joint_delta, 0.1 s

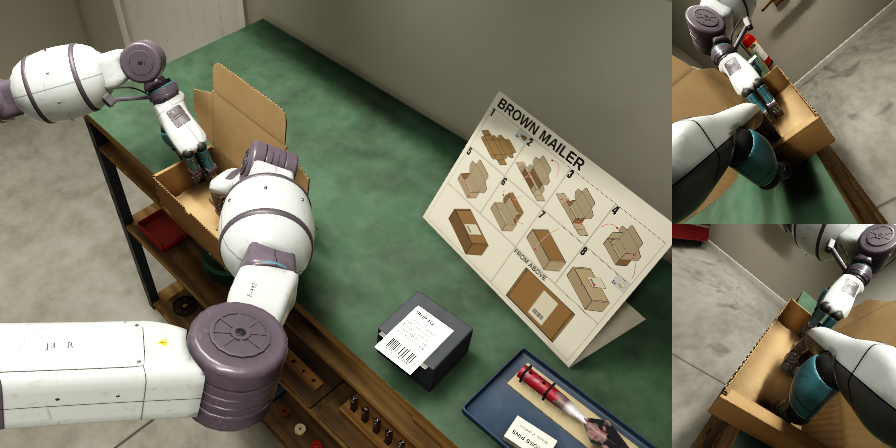R joints 90 35 -87 84 100 -51 -52, 739 -26 864, 7 0 -100, 1 100 0, 56, tips 22 20 154, 30 96 154, 6 96 155. L joints 67 35 -45 83 82 -77 -63, 756 151 877, 11 1 -99, 2 100 1, 4, tips 20 -46 152, 29 -70 154, 6 -71 153. Torso joints 500. Base. Camera 243 -848 1866, 46 50 -73, 73 -69 -1

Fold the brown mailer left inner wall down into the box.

R497497496494496500497501t500500500i500501501m500500500 L501499500496501499497496t503482494i500515494m500503498 B500500500
